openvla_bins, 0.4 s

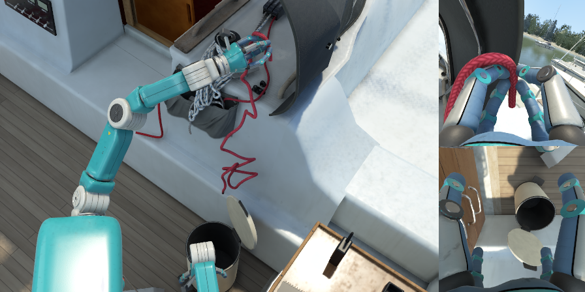R -55 440 1491, -2 57 82, -13 -81 56, 126, tips 0 -73 123, 72 0 123, 0 72 123, -72 0 123. L 130 -285 1269, 89 -42 15, 9 -15 -98, 13, tips 0 15 124, 11 0 124, 0 -11 124, -15 0 124. Camera 2248, 2 -57 -82

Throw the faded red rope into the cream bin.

128 128 128 128 128 128 255 128 128 128 128 128 128 128 128 128 128 128 128 128 117 106 130 133 127 0 128 128 128 128 128 128 128 128 128 128 128 128
